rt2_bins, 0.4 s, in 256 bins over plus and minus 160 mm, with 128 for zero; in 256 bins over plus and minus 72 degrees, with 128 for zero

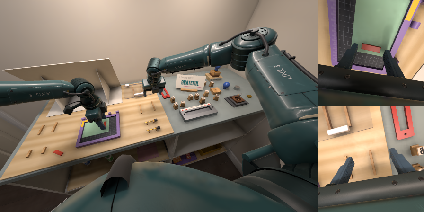R 589 -124 949, 37 -1 -93, 0 -100 1, 80. L 490 158 905, -1 1 -100, 100 1 -1, 57. Base. Camera 107 -23 1342, 68 -19 -71, -28 -96 0

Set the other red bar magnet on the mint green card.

0 174 171 121 128 128 128 70 106 173 140 128 127 158 123 128 128 128
